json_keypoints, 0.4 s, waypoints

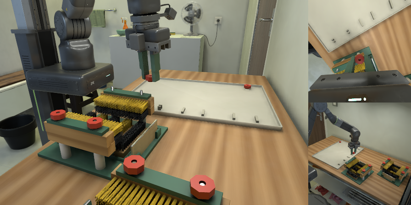R 507 -281 152, 4 9 -99, 92 -40 0, 27. Base. Camera 693 -799 301, -30 88 -38, 95 32 -1
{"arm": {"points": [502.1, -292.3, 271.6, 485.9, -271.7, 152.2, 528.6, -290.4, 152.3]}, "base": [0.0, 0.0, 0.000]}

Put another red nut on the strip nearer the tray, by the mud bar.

{"arm": {"points": [485.0, -317.4, 264.7, 472.5, -300.5, 145.3, 505.3, -312.1, 145.3]}}
